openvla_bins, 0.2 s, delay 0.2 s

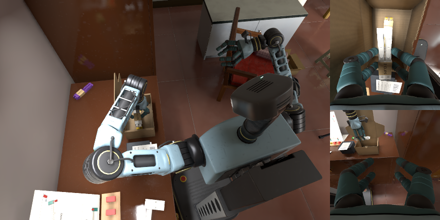R 260 -247 934, -91 27 32, -7 -85 52, 46, tips 19 -31 131, 19 31 131, -19 31 131, -19 -31 131. L -129 12 931, -11 46 88, 98 -10 17, 25, tips 19 20 130, 19 -21 131, -19 -21 131, -19 21 131. Base. Camera 944, 0 -50 -86

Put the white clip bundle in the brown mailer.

128 128 128 128 128 128 107 128 128 128 128 128 128 128 128 128 128 128 128 127 138 145 128 128 128 25 128 128 128 128 128 128 128 128 128 128 128 128 128 128 128
